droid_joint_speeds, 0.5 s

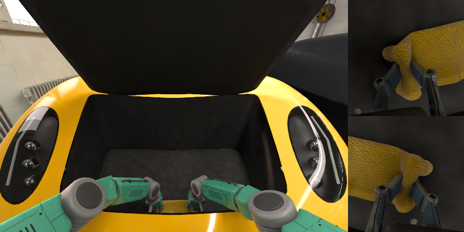R joints 60 -2 67 27 -81 -44 28, 600 -96 260, 12 14 -98, 5 -99 -13, 12. L joints 67 -5 41 33 -59 -35 38, 592 86 261, 13 -12 -98, 5 -99 13, 12. Torso joints 14. Base. Head 0 26. Camera 134 0 1049, 90 0 -44, 0 -100 0

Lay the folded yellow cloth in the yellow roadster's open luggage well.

[0.03, 0.06, -0.04, 0.08, -0.01, 0.00, 0.04, 0.55, 0.02, 0.04, -0.03, 0.04, 0.00, -0.02, 0.00, 0.53, 0.000, 0.000, 0.000, 0.000, 0.00, 0.00]
